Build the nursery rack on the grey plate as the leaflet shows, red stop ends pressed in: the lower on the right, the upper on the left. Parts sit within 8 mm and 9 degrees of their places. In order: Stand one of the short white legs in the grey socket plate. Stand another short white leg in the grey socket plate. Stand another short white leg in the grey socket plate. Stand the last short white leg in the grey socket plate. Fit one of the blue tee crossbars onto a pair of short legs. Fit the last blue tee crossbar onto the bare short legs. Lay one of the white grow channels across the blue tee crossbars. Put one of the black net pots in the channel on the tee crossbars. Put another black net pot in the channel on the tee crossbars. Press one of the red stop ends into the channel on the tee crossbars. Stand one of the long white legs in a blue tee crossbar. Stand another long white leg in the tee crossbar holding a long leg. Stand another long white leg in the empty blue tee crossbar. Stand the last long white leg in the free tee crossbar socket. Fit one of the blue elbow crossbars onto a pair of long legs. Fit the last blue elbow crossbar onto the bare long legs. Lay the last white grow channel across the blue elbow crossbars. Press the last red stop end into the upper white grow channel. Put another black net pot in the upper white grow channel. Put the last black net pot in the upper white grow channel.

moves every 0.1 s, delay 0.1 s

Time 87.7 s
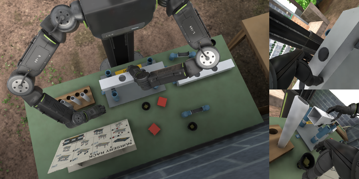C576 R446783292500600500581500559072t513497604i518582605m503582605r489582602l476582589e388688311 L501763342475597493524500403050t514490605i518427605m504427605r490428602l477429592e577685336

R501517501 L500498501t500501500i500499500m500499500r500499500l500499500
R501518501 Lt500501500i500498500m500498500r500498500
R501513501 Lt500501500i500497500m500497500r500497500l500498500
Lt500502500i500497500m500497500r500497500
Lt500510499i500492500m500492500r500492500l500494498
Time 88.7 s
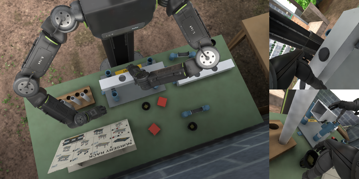C576 R446789292500600500581500559072t513497604i518582605m503582605r489582602l476582589e391692311 L501763342475597493524499403081t513509604i518411604m503411606r489412602l476413586e577684336

Rt500512500i500489500m500488500r500489500l501490503 L501485501i499501500
R501501501t500512500i500489500m500488500r500489500l501490502 L503475501500497500500
Rt500512500i500489500m500488500r500489500l500492501 L506470500501492501500
Rt500503500i500499500m500499500r500494500l500496500 L513470498502486502500e526482515
R500499502t500506500i500498500m500499500r500495500l500496500 L519474495502481503500e532483522
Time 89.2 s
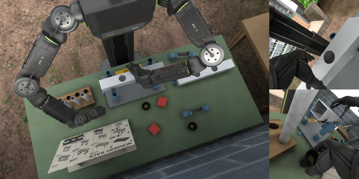C576 R446790292500600500581500559046t513510605i518569606m503568605r489569602l477570592e391692311 L502755341475596492529500404081t513510604i517416606m503412606r489411602l476413586e580681337

R500493502t500509499i500497499 L524479493502478504500
R501483502t500508499 L527483492503476504500
R502468503t500508499i500494499m500496499r500498500l500498500 L528485491503476504500
R504454505501500500500t501508499m500495499r500498500l499497500 L528485491503476504500
R508445511501501500500r500498500e481470505 L528485491503476503500
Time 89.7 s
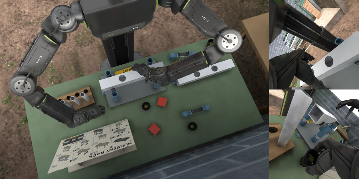C576 R446783293500600500581500559045t513512604i518570605m503569605r489565603l477567591e389690311 L512747337473595487558506419081t513510604i517416606m503412606r489411602l476413586e594675349

R512440518e481467506 L528485491503476503500
R518441526501501501500 L528485491503476504500
R524444532 L528485490503476504500
R530449536501501500500 L528484490502476504500e518492538
R536454538 L528484490503477503500e515491535
